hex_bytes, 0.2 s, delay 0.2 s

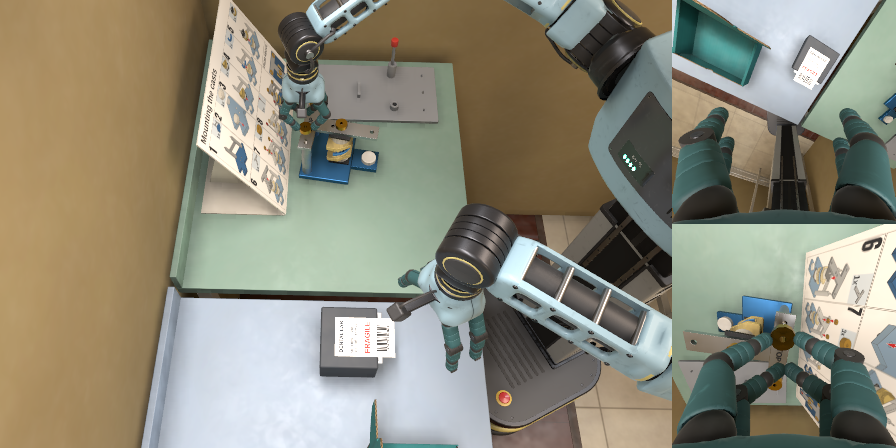R -45 955 758, 1 100 0, -100 1 0, 20, tips 18 -19 131, 19 17 131, -19 7 127, -19 -6 127. L 157 754 260, 0 100 0, -43 0 90, 112, tips 19 66 131, 19 -66 131, -19 -66 131, -19 66 131. Camera 1139, 2 88 47, 100 -2 0

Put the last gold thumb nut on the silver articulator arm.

8017FF841800800800F4080080080080080080C800800800800800800800800800800800800000800800800800800800800800800800800800
